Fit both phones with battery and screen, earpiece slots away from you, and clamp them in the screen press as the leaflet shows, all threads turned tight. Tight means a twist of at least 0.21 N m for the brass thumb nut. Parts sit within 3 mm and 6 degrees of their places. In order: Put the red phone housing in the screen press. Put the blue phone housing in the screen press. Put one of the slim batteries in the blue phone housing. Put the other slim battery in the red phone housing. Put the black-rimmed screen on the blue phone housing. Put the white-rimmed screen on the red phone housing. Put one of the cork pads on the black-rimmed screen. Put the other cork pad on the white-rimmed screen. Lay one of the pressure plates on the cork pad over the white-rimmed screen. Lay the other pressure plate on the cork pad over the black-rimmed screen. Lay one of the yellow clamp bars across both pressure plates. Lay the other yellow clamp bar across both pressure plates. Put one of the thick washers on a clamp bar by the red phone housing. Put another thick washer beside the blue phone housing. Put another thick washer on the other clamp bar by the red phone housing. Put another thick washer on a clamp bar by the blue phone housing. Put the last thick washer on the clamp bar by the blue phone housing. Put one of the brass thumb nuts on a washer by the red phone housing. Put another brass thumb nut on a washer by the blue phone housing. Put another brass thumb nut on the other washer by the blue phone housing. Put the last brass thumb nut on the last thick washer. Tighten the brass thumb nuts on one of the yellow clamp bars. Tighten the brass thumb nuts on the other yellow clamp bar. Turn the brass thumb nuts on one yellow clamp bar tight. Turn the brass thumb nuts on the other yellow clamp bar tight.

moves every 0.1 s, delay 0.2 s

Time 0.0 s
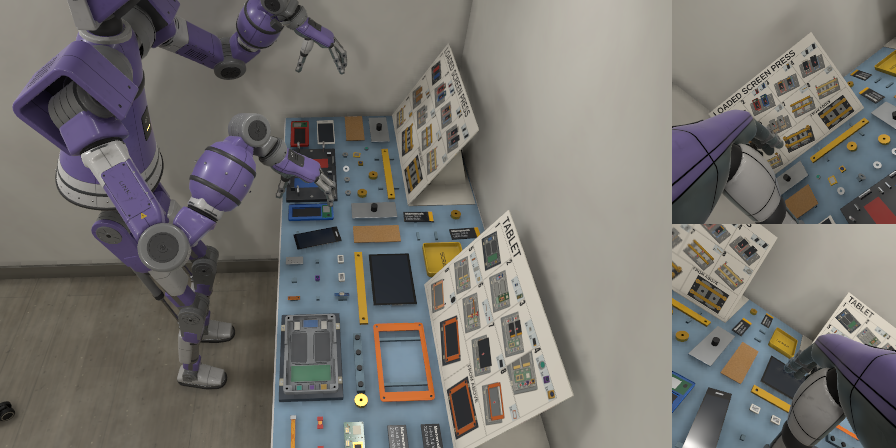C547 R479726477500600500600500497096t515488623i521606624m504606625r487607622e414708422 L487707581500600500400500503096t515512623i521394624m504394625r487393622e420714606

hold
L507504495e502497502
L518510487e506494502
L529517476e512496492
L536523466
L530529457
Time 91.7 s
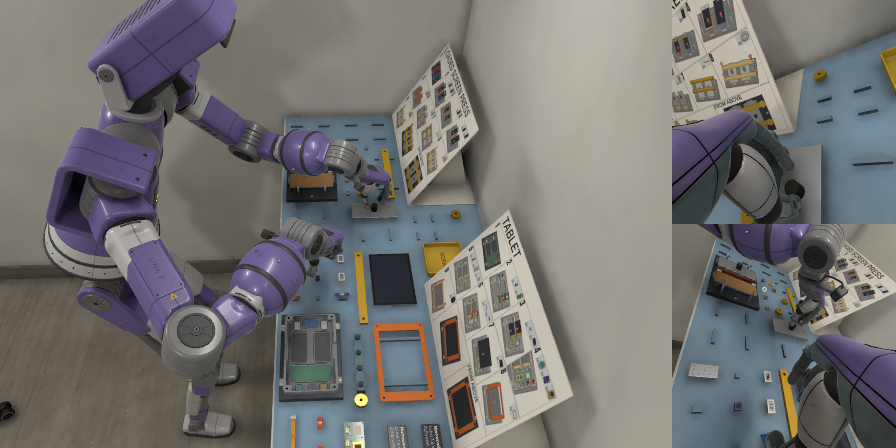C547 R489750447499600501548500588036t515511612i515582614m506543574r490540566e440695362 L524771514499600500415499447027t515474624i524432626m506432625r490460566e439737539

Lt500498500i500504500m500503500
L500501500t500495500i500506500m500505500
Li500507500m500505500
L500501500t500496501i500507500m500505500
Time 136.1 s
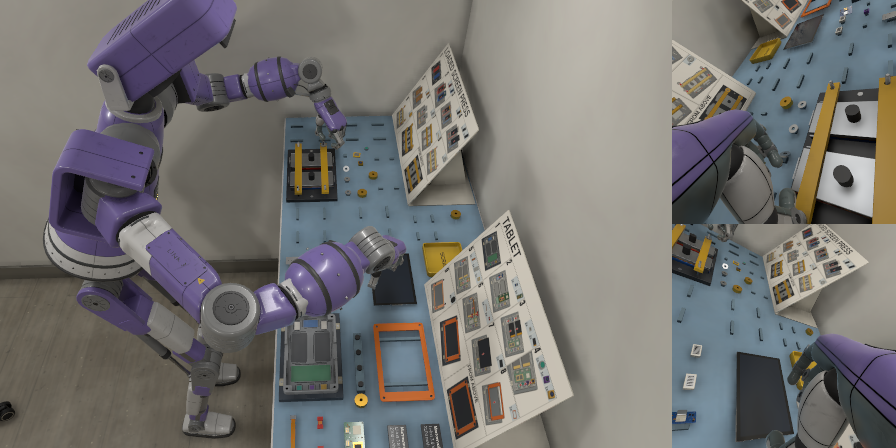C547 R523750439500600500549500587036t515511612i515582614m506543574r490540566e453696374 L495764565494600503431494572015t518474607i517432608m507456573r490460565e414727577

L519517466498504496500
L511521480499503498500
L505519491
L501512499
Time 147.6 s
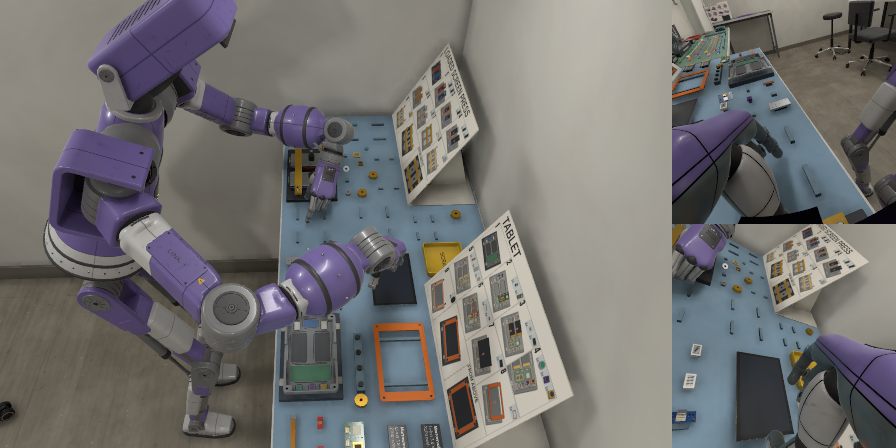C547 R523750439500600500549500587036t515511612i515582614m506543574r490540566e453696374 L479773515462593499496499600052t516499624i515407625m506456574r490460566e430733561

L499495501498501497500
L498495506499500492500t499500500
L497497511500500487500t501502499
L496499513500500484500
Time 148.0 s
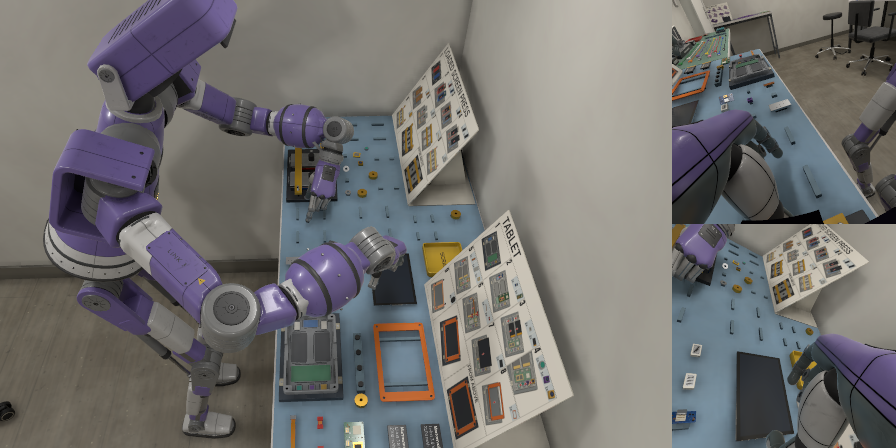C547 R523750439500600500549500587036t515511612i515582614m506543574r490540566e453696374 L479772515465594498497501600051t514497625i515407625m506456574r490460566e428733563

L496501512500500485500t501502500
L498504508500500491500
L500506503
L501505500
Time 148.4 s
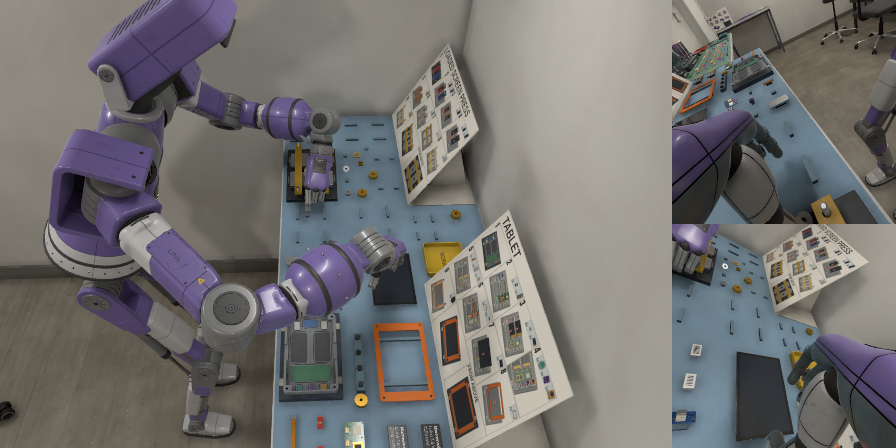C547 R523750439500600500549500587036t515511612i515582614m506543574r490540566e453696374 L478772520485599499497501600053t515499624i515407625m506456574r490460566e420732569

L500502499
L500500494
L500500487
L501500479
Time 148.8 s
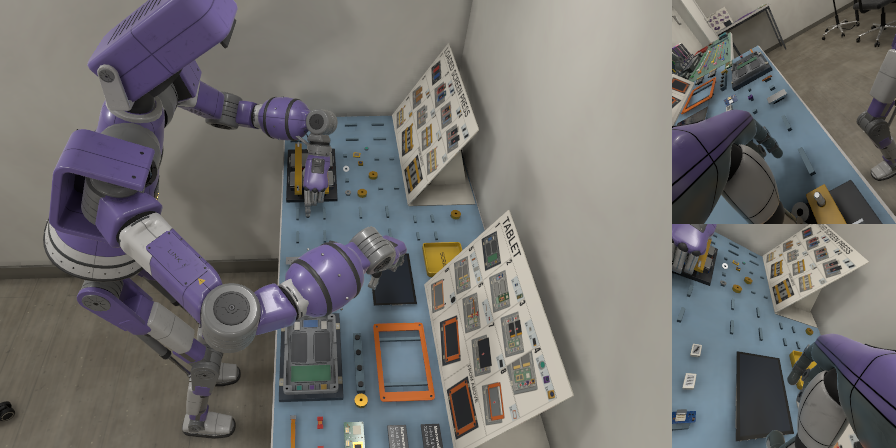C547 R523750439500600500549500587036t515511612i515582614m506543574r490540566e453696374 L478774520485599499497501600053t515500625i515407625m506456574r490460566e420733568

L501498475500500499500
L501489480500500496500
L501480488500500492500
L503475498500500490500
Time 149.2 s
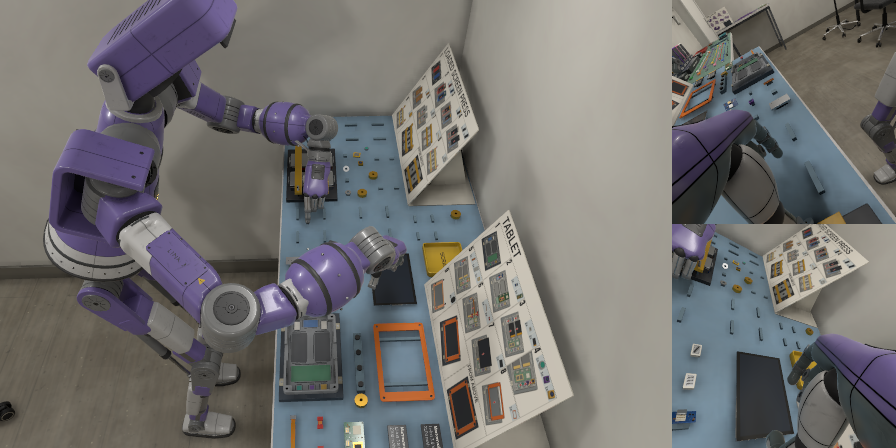C547 R523750439500600500549500587036t515511612i515582614m506543574r490540566e453696374 L478773511486599499497501600054t515500624i515407625m506456574r490460566e421735565

L503477503500500491500
L503485504500500494500
hold
L500500500500500500500
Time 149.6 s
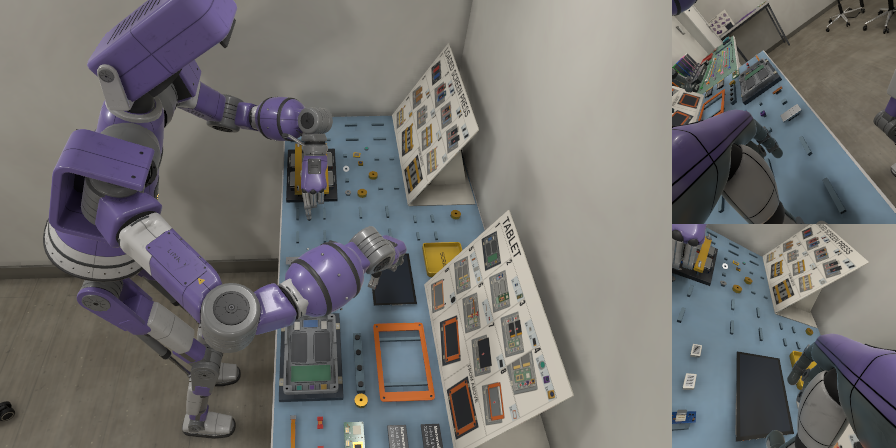C547 R523750439500600500549500587036t515511612i515582614m506543574r490540566e453696374 L480764510499600499497501600053t515500625i515407625m506456574r490460566e420733568

hold
L501500501500499500500
L505501507500493500500
L510501515500485500500
L516502523500477500500
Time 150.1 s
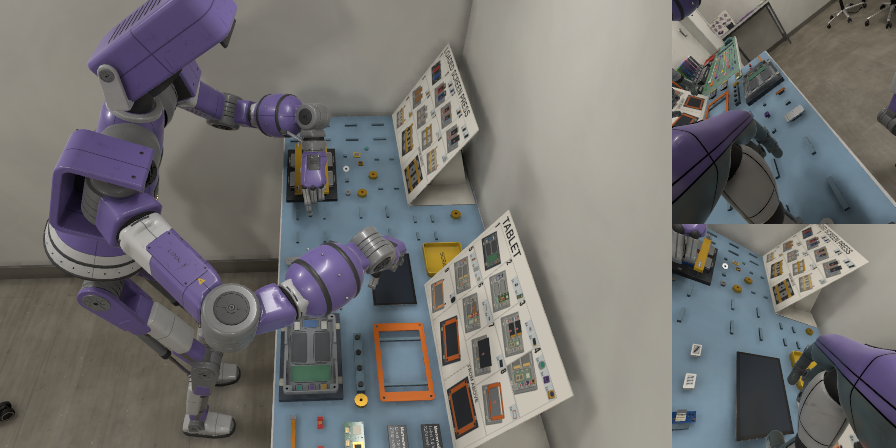C547 R523750439500600500549500587036t515511612i515582614m506543574r490540566e453696374 L481763511500600499496501600053t515500625i515407625m506456574r490460566e420733568

L519502529500472500500
L521502532500469500500
L521502532501469500500e488502502
L522502532501469500500
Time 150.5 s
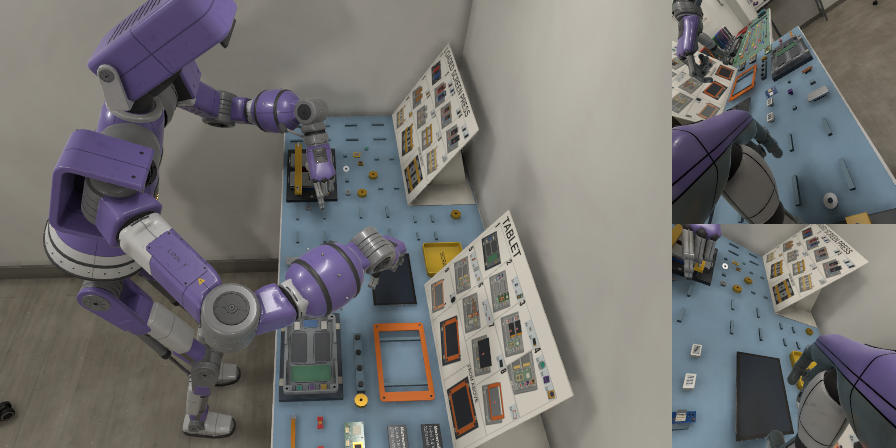C547 R523750439500600500549500587036t515511612i515582614m506543574r490540566e453696374 L487764521500600499463501593053t515500625i515407625m506456574r490460566e414732571

L522502532501469500500
L521502531500469500500
L521502531500468500500
L521502531501469500500
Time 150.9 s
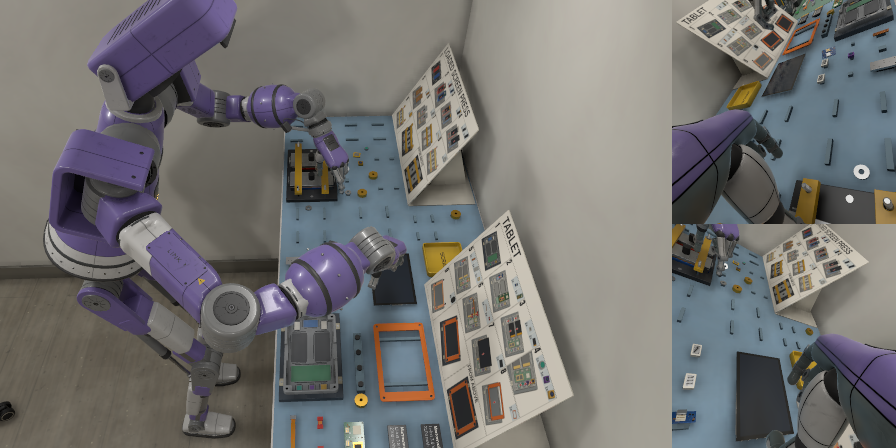C547 R523750439500600500549500587036t515511612i515582614m506543574r490540566e453696374 L496765534499600500427500568053t515500625i515407625m506456574r490460566e411733571

L522502532501469499500
L522502531501469499500
L521502530501469500500
L518503526501473500500e512507485
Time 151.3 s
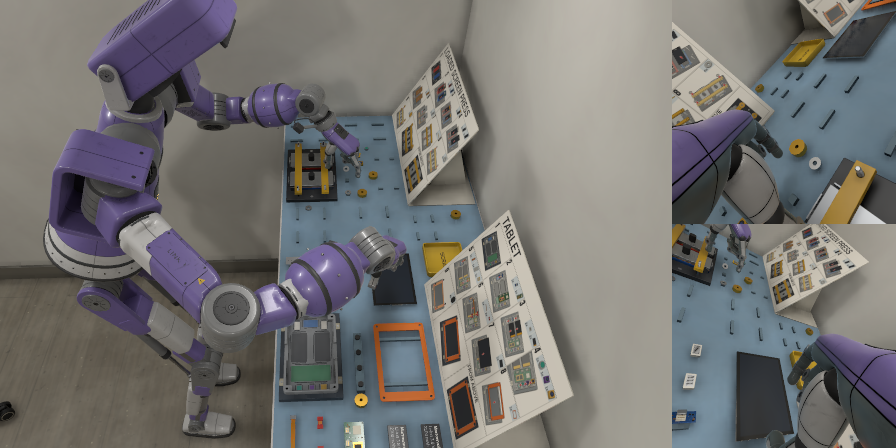C547 R523750439500600500549500587036t515511612i515582614m506543574r490540566e453696374 L505766547500600499405500530053t515500625i515407625m506456574r490460566e412735568

L516506523501477500500
L511511515501484500500
L507514509501491500500
L502511503
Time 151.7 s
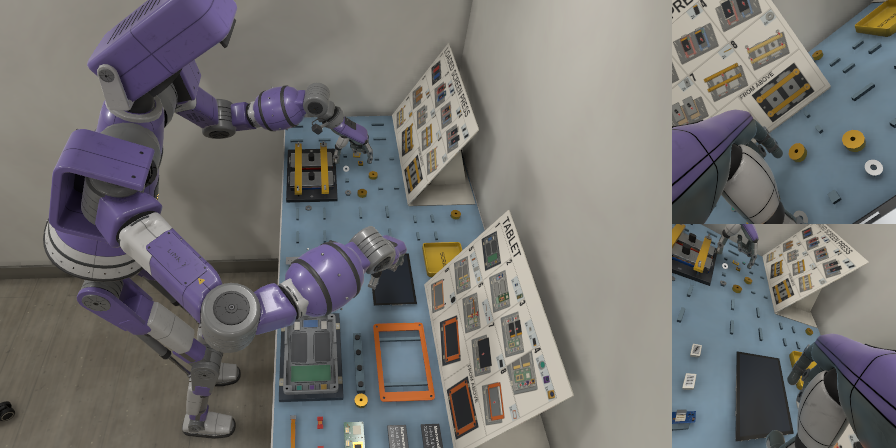C547 R523750439500600500549500587036t515511612i515582614m506543574r490540566e453696374 L512767557499600499400499495053t515500625i515407625m506456574r490460566e417738563

L500504501501499500500
hold
hold
L500507499
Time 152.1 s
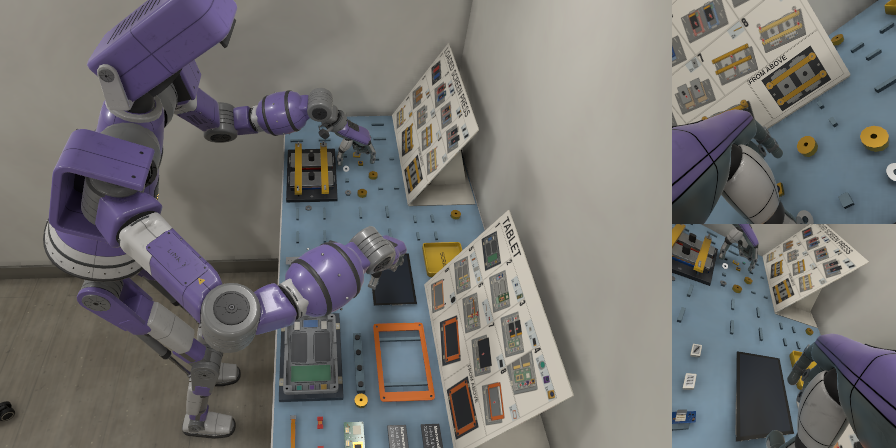C547 R523750439500600500549500587036t515511612i515582614m506543574r490540566e453696374 L513771559499600500401499489053t515500625i515407625m506456574r490460566e417738562

L500514499500500499500
L500517499
L501514500
L505508500
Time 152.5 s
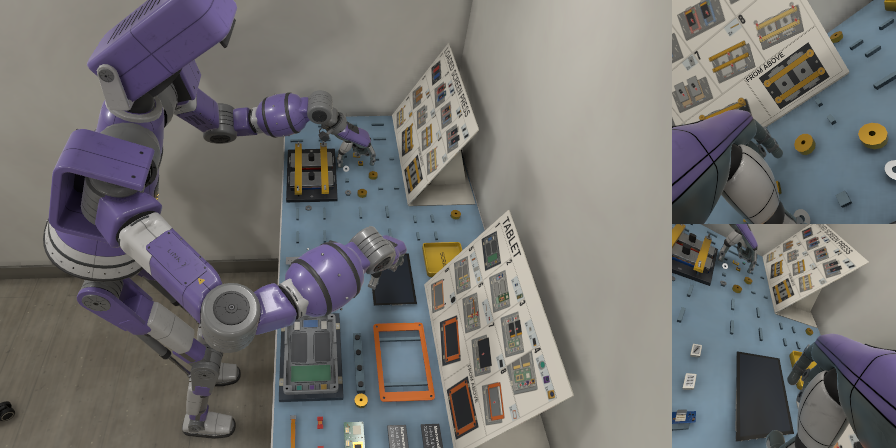C547 R523750439500600500549500587036t515511612i515582614m506543574r490540566e453696374 L513774559500600500401500489053t515500625i515407625m506456574r490460566e415739561

L509503500
L511500500
L512500501
L512500501
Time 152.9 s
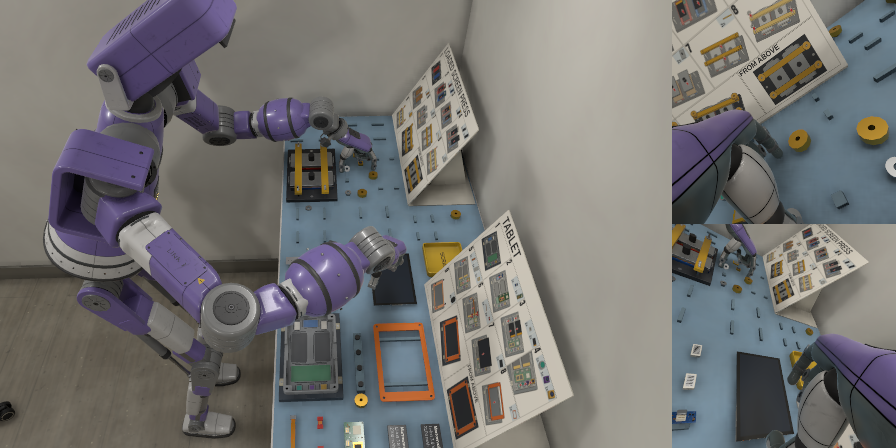C547 R523750439500600500549500587036t515511612i515582614m506543574r490540566e453696374 L515777559500600500401500489053t515500625i515407625m506456574r490460566e418739559

L510498500t500498500i500503499
L504489500499501500500t500495498i500509491
L498480500499503500500t500491492i501513483
L494481501500511500500t500488484i501511485
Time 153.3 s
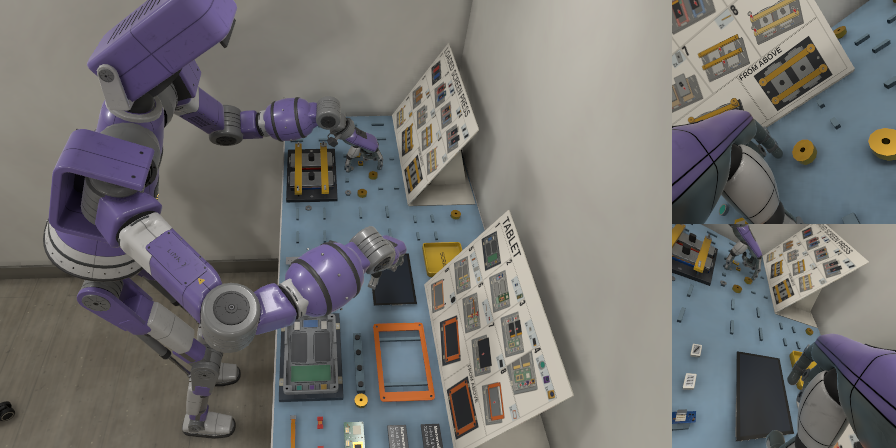C547 R523750439500600500549500587036t515511612i515582614m506543574r490540566e453696374 L519777559500600500401500489051t515499625i515409625m506456575r490460566e422738559

L492490500500520500500t501490484i502510491
L491497499500526500500t501490490i501510498
L491497499500527500500t501489496i500506499
L492497500500525500500t500493499i500505500
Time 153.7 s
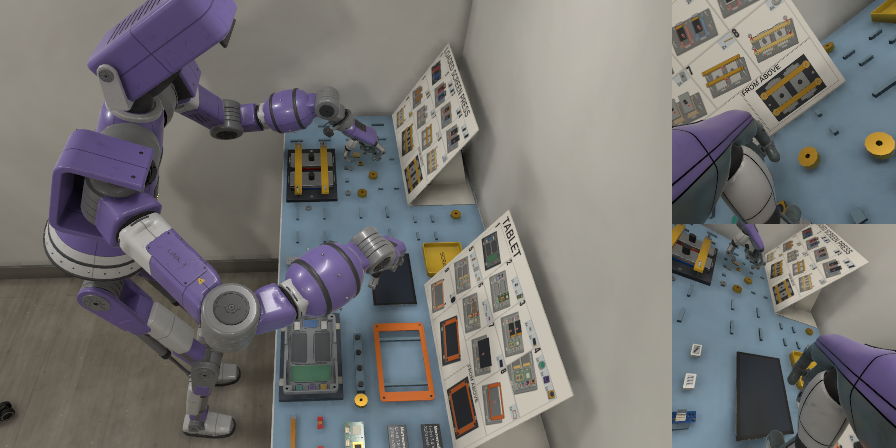C547 R523750439500600500549500587036t515511612i515582614m506543574r490540566e453696374 L517770559500600500400500508029t516485609i517426608m506456574r490460566e420734565

L494497500499521500500t500498500
L495498500499516500500t501500500
L497499499499511500500i500501500
Lt500500499
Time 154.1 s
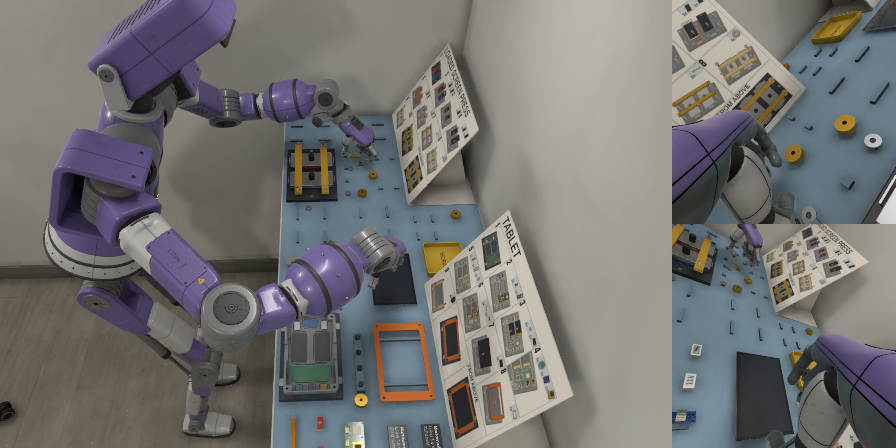C547 R523750439500600500549500587036t515511612i515582614m506543574r490540566e453696374 L514769558500600500409500540018t516477607i517432608m506456574r490460566e420730570

L499500500500502500500t500498499i501503499m500500498r500500499
Lt500498500i500501500m500500499r500500501
Li500501500r500499500
L500500500500501500500t500498500i499499500m500500501r500500501
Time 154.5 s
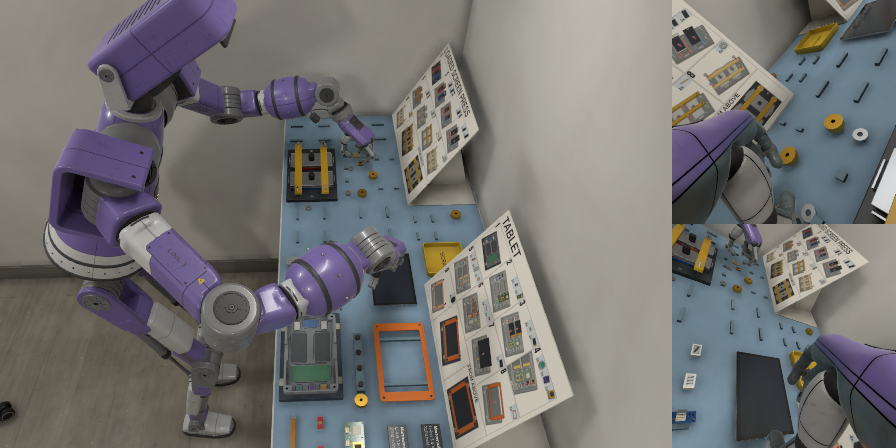C547 R523750439500600500549500587036t515511612i515582614m506543574r490540566e453696374 L513769558500600500412500547016t517476606i518434607m506456573r490460565e420730571

L499501500500506500500i500499500
L498501501499513500500t500499500
L497502503499521500500
L497501504498527499500
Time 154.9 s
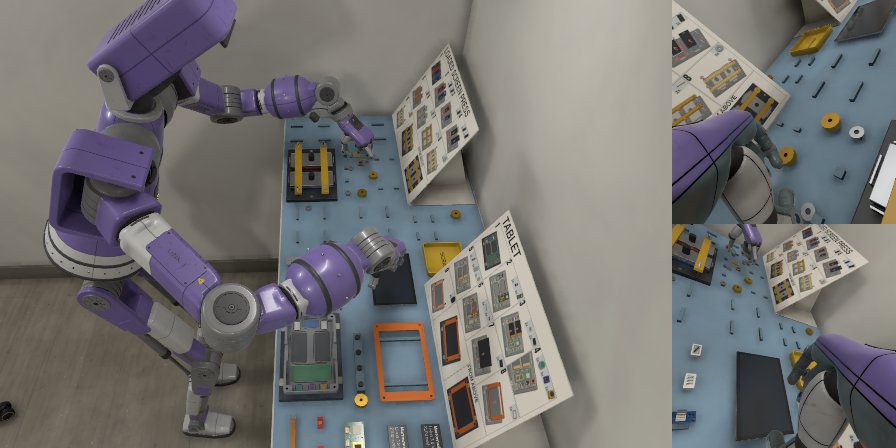C547 R523750439500600500549500587036t515511612i515582614m506543574r490540566e453696374 L513769558500600499416501555014t517473606i517433608m506456574r490460567e421729571

L496502504498530499500
L496502503498530499500
L496501503498530499500
L496501503498529499500
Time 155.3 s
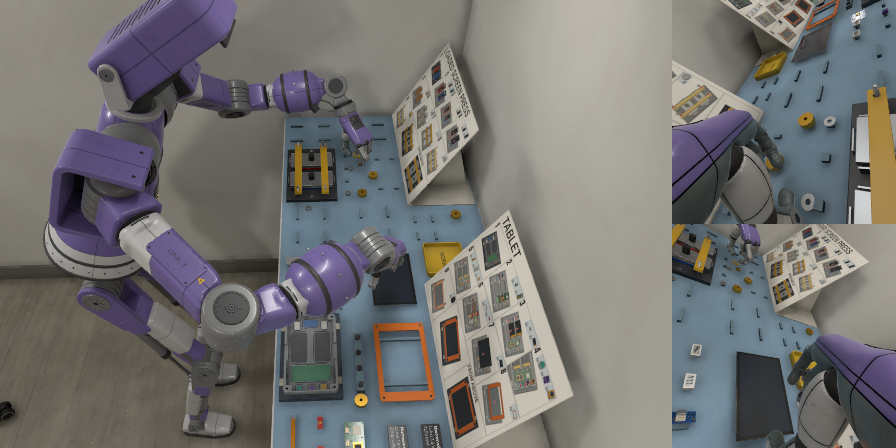C547 R523750439500600500549500587036t515511612i515582614m506543574r490540566e453696374 L511770560501600497444503583014t517474606i517433608m506456574r490460567e428725572

L496503503499525499500
L497505502499521500500
L498508501500516500500
L499509501500510500500
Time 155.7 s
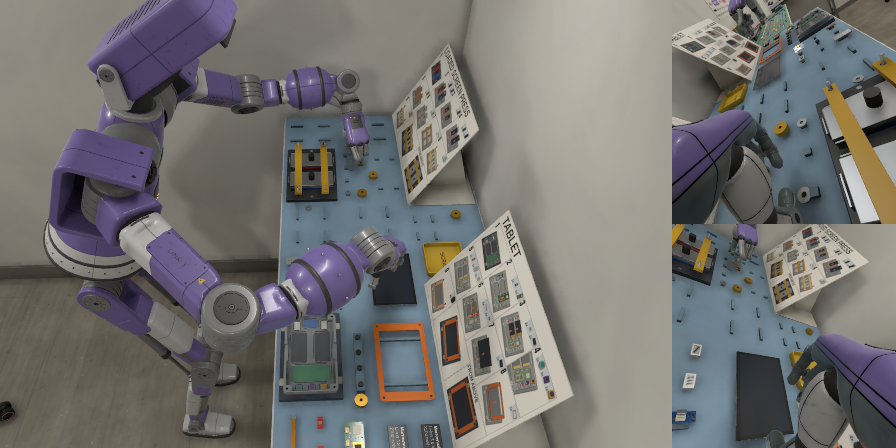C547 R523750439500600500549500587036t515511612i515582614m506543574r490540566e453696374 L510771561501600494477506597014t517474606i517433608m506456574r490460567e438719569

L499507501
L500503500500501500500
hold
L500500500
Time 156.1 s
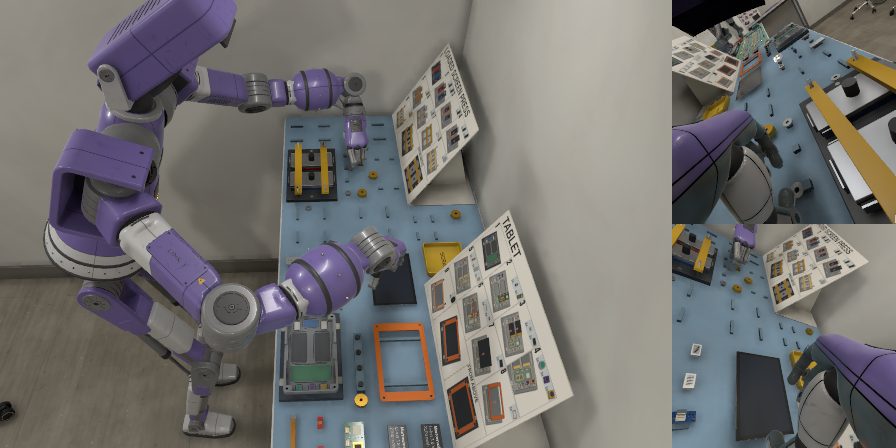C547 R523750439500600500549500587036t515511612i515582614m506543574r490540566e453696374 L509774561500600494486506599014t517474606i517433608m506456574r490460567e441718568

L500501501
L500508501
L501515500
L501518499
L500515499
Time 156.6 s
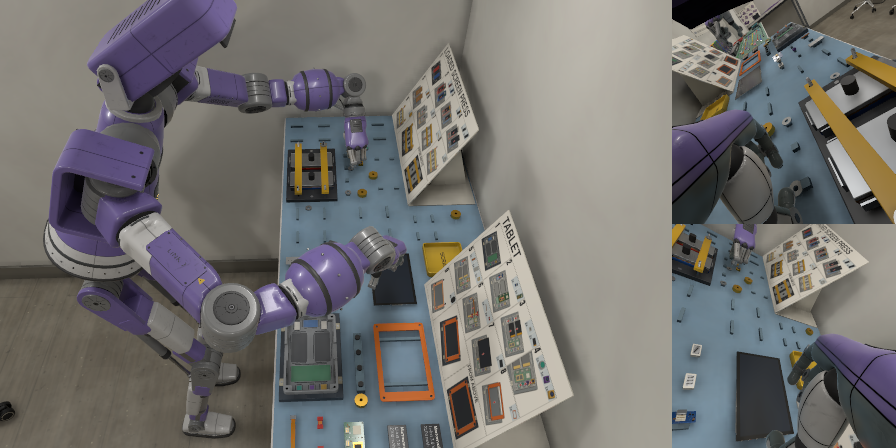C547 R523750439500600500549500587036t515511612i515582614m506543574r490540566e453696374 L509776561500600494486506599014t517474606i517433608m506456574r490460567e442718567

L500509500
Lt500497500i500503500
L500501500t500495500i500505500
L500501500
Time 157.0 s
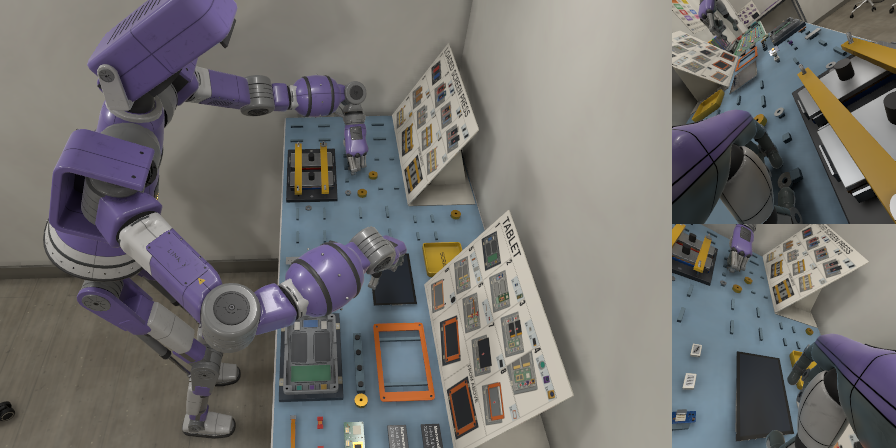C547 R523750439500600500549500587036t515511612i515582614m506543574r490540566e453696374 L510781561500600494486506599014t517473606i517433608m506456574r490460567e444718565

Li501505500
Li501505500
Lt500498500i500505500
Lt500497500i500505500
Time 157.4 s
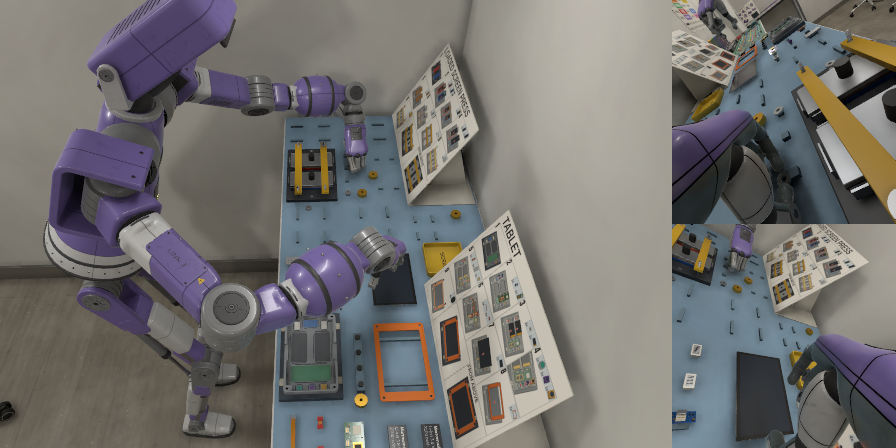C547 R523750439500600500549500587036t515511612i515582614m506543574r490540566e453696374 L510781561500600494486506599007t517469606i518438608m506456574r490460567e444718565

Lt501500500i500501500
Lt501499499i501503498m500500499r500500498
Lt501497498i501504497m500500497r500500497
L500497500r500500497
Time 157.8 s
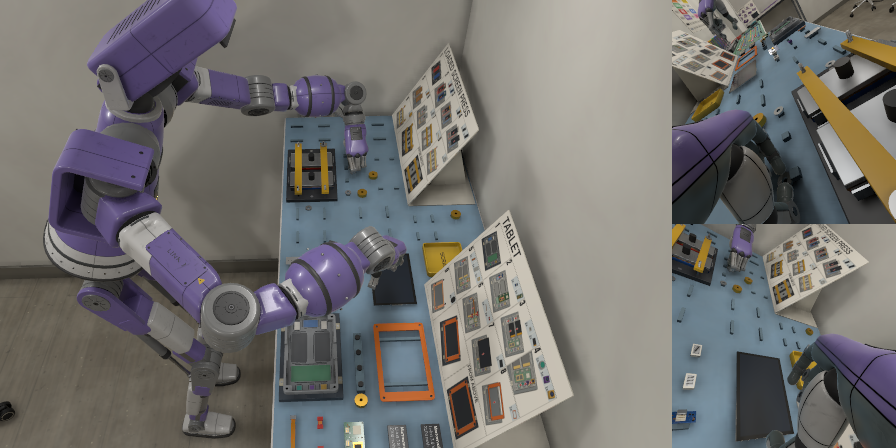C547 R523750439500600500549500587036t515511612i515582614m506543574r490540566e453696374 L510781561500600494486506599005t517469607i518441609m506456574r490460566e444718565

L500491500t500496499i501505498m500500497r500500497
L499479500m500500497r500500497
L496472502500497500500t499497498m500500497r500500497
L484473507500488500500
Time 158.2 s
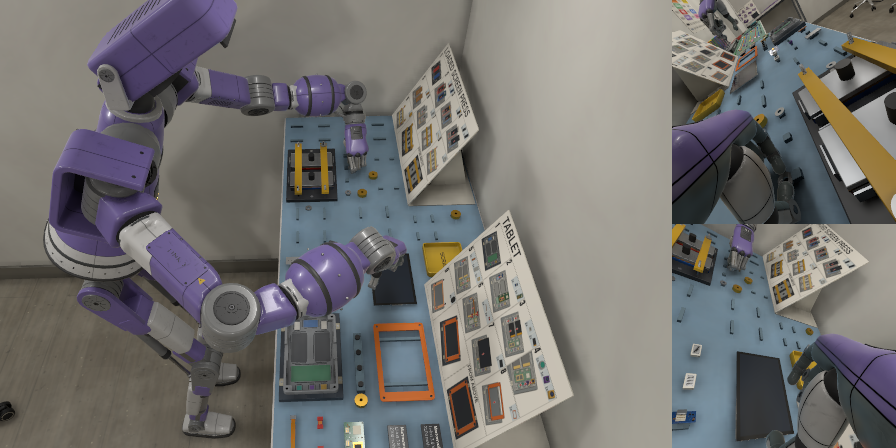C547 R523750439500600500549500587036t515511612i515582614m506543574r490540566e453696374 L510779561500600494486506599004t518468607i519441608m506456570r490460563e442718566

L470479513500478499500m500500497r500499497
L460487516499471499500
L458493516499469500500
L460497515499470500500m500499498r500499499
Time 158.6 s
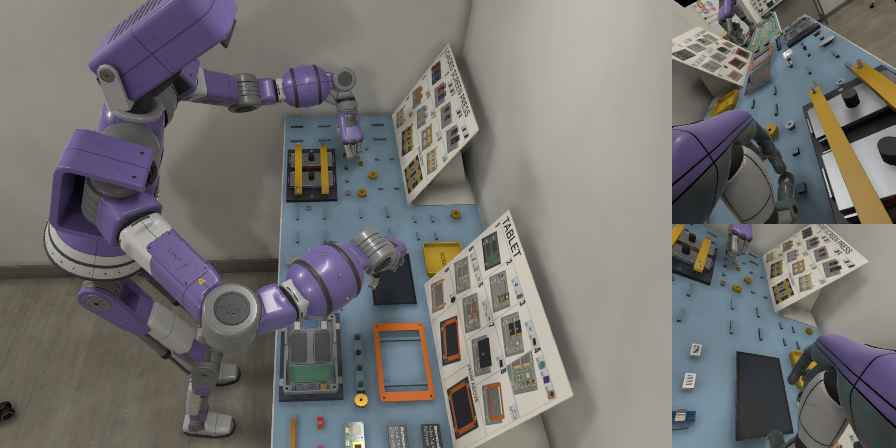C547 R523750439500600500549500587036t515511612i515582614m506543574r490540566e453696374 L502769565502600495466505594004t518468607i519441609m506456567r490459559e421723577

L461498515499470500500
L461498515499470500500e436503501
L462498515499472500500
L466499514500475500500
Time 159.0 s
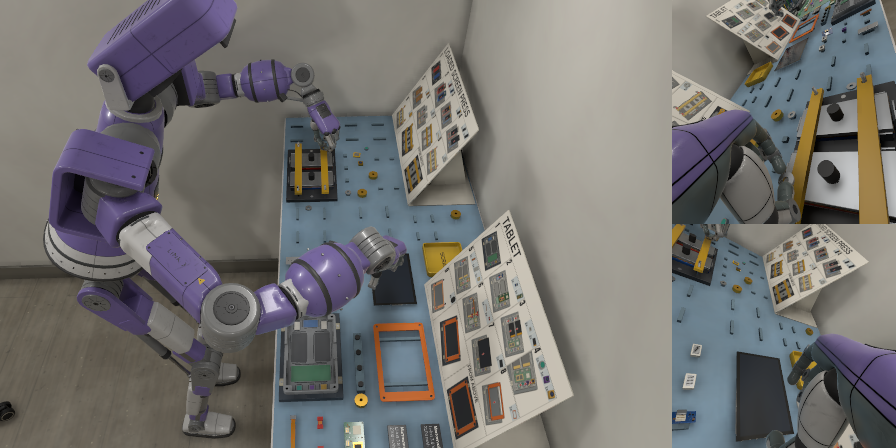C547 R523750439500600500549500587036t515511612i515582614m506543574r490540566e453696374 L486767571505600496430506571005t518468607i519441609m506455565r490458558e394724582

L473498511500480500500
L480499508500485500500
L485500506500489501500
L492500503500494501500
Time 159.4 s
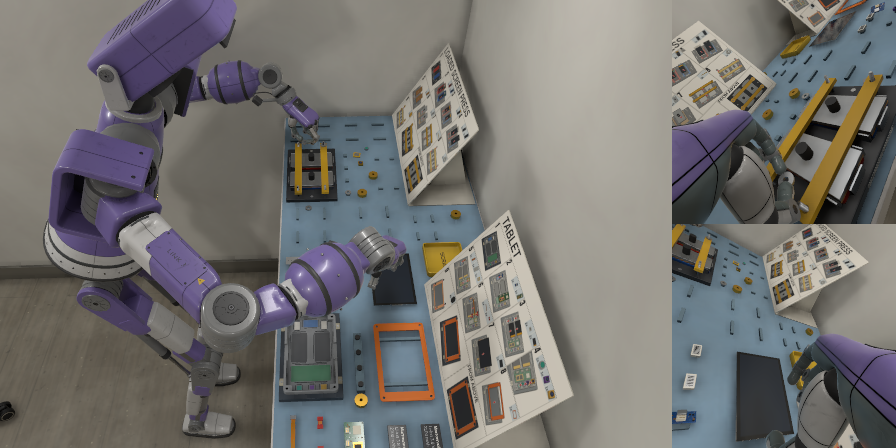C547 R523750439500600500549500587036t515511612i515582614m506543574r490540566e453696374 L473766576507600497411507544005t518468607i519441609m506455564r490458558e376726577

hold
hold
L500501500
hold
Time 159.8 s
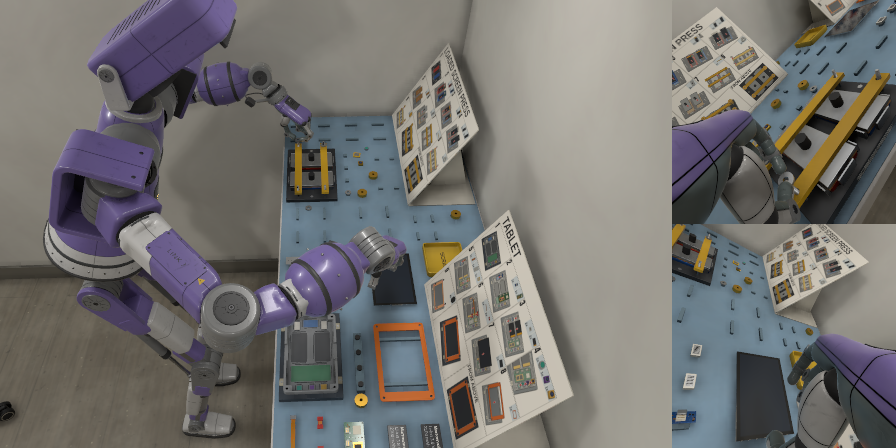C547 R523750439500600500549500587036t515511612i515582614m506543574r490540566e453696374 L470766577506600497408507537005t518468607i519441609m506455564r490458558e374726576

L500501500500500501500
L500501501500500502500
L501502501500500503500
L501502501499500503500
L501502501499500503500
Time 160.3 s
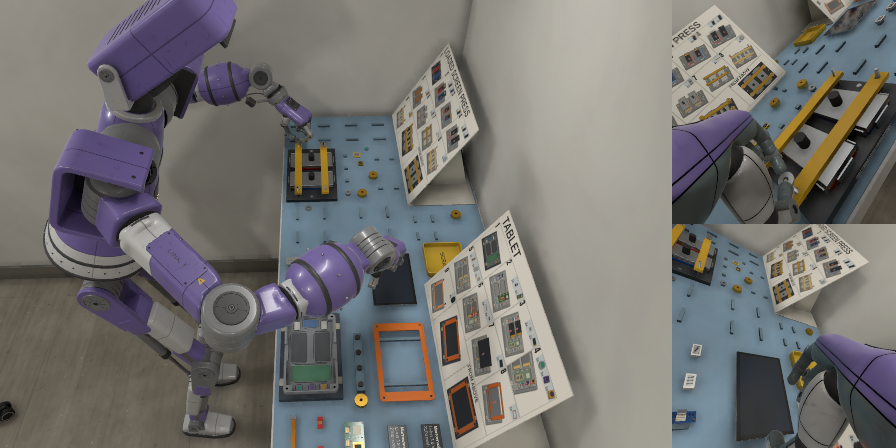C547 R523750439500600500549500587036t515511612i515582614m506543574r490540566e453696374 L470766577504600497407505538005t518468607i519441609m506455564r490458558e375726577

hold
L500501500500500502500
L500502501500500503500
L501503501500500503500
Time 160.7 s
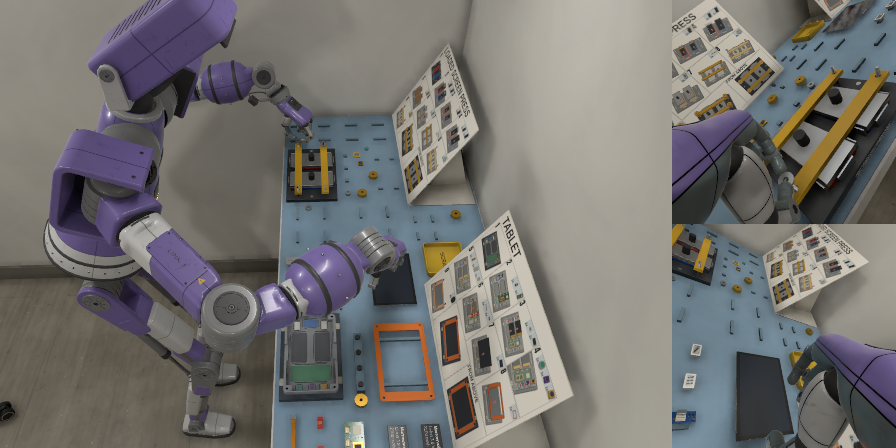C547 R523750439500600500549500587036t515511612i515582614m506543574r490540566e453696374 L470767577501600496407502538005t518468607i519441609m506455564r490458558e376725578

L501504501
L500505500
L500505499
L500506499
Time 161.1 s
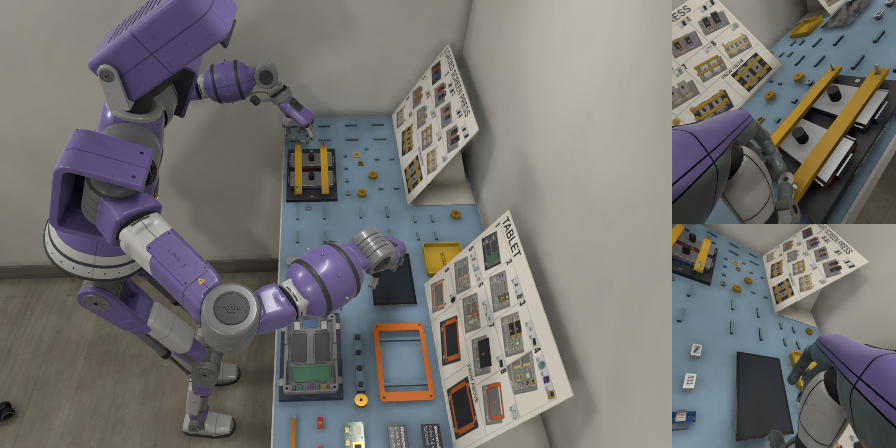C547 R523750439500600500549500587036t515511612i515582614m506543574r490540566e453696374 L470768578498600496407499538005t518468607i519441609m506455564r490458558e378725579

L500506500
L500506500
L500506500
hold
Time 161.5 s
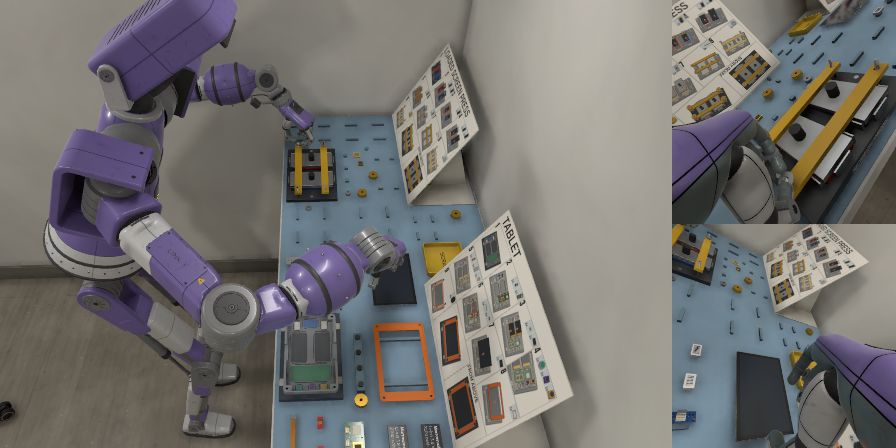C547 R523750439500600500549500587036t515511612i515582614m506543574r490540566e453696374 L470771578498600496407499538005t518468607i519441609m506455564r490458558e378725578

hold
hold
Lt499499499i500503498
Lt500500499i500501500
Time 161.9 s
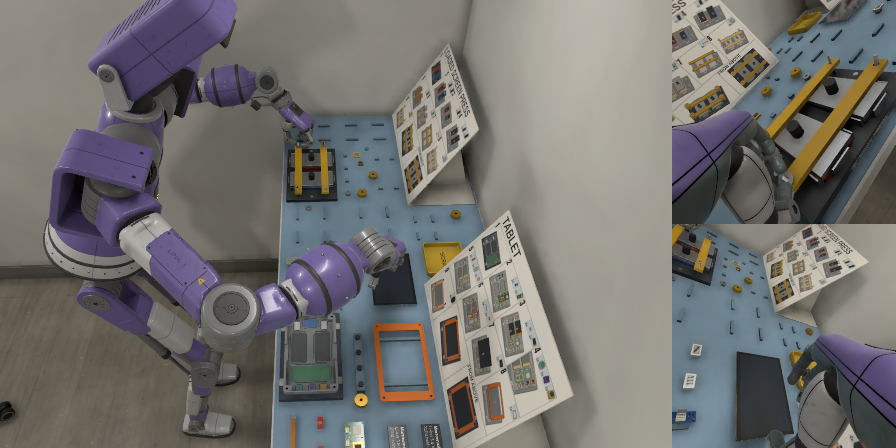C547 R523750439500600500549500587036t515511612i515582614m506543574r490540566e453696374 L470772578498600496407500538005t518468607i519441609m506455564r490458558e378726578

Lt500501500i500499500
Lt500502500i500498500
Lt500503501i500497500
Lt500504500i499495500m500501503r500501502
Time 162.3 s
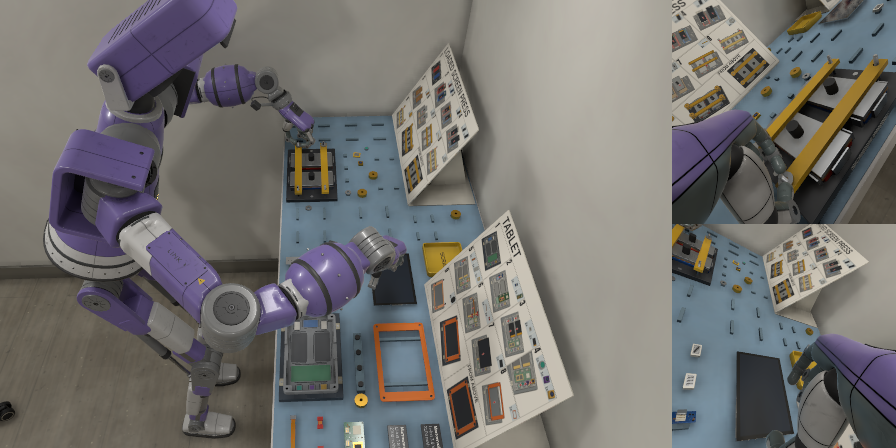C547 R523750439500600500549500587036t515511612i515582614m506543574r490540566e453696374 L470772578498600497407499538006t518469607i519440608m506455564r490458558e378726578

Lt500501500m500501505r500501505
Lm500500506r500501506
L501493500t499502499i499496499m500500506r500501505
L502480499500501500500r500500503
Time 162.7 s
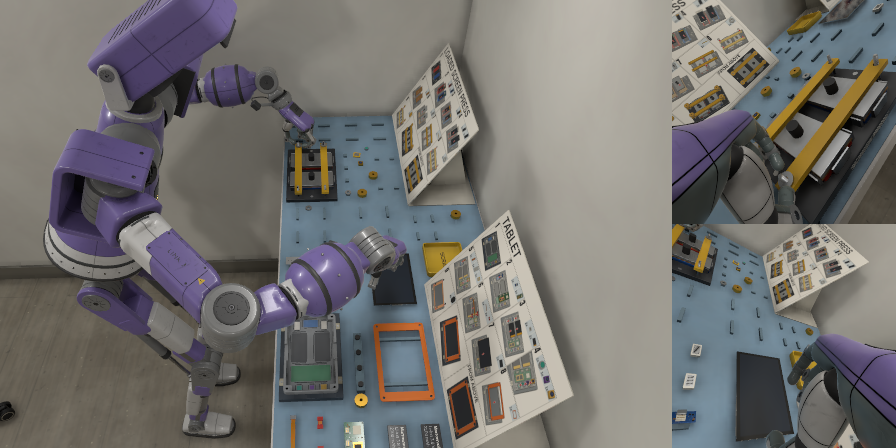C547 R523750439500600500549500587036t515511612i515582614m506543574r490540566e453696374 L470772578498600497407499538010t518471607i518435608m506456569r490459562e378726578

L510475489500505500500t500502500m500500503r500500502
L523481472499511499500
L535490458499517498500m500500501
L539496453499519498500
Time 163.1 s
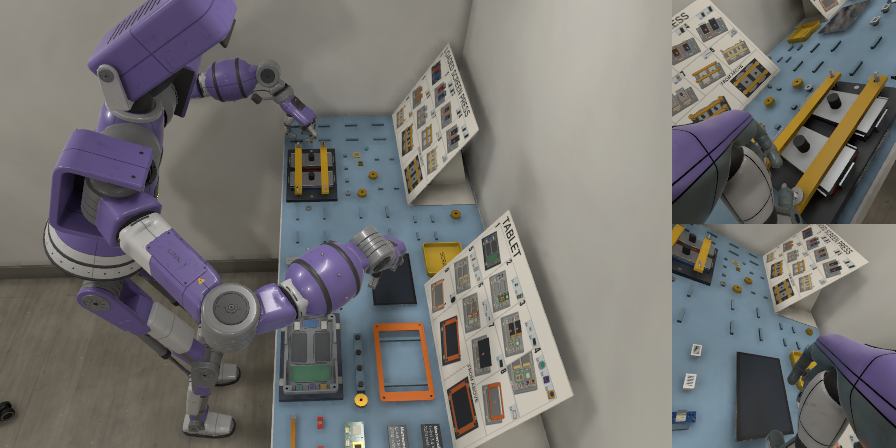C547 R523750439500600500549500587036t515511612i515582614m506543574r490540566e453696374 L475764572498600496410500544014t517474606i517432608m506456574r490460565e382723581

L540499452499520497500e550508496
L540499452499520497500e552512488
L540500451499520497500
L540500452499519497500
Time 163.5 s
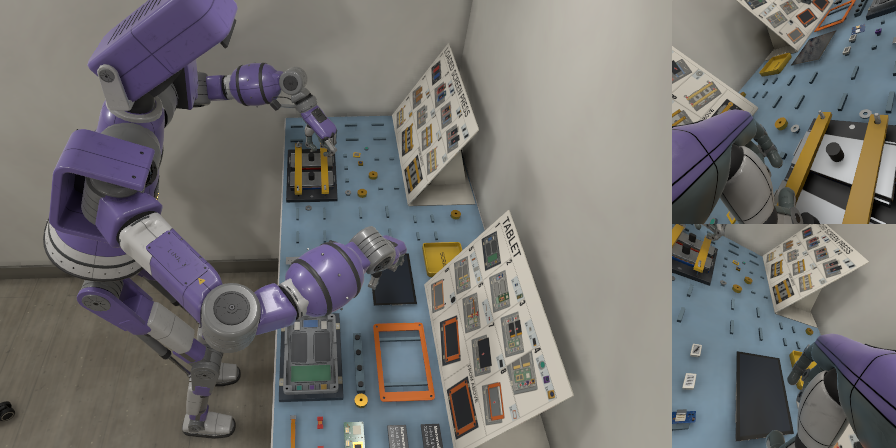C547 R523750439500600500549500587036t515511612i515582614m506543574r490540566e453696374 L490763553500600495426503567014t517474607i517432608m506456574r490460566e402726580

L535506459499516497500
L527513467499513497500
L517519478500509498500
L508520489
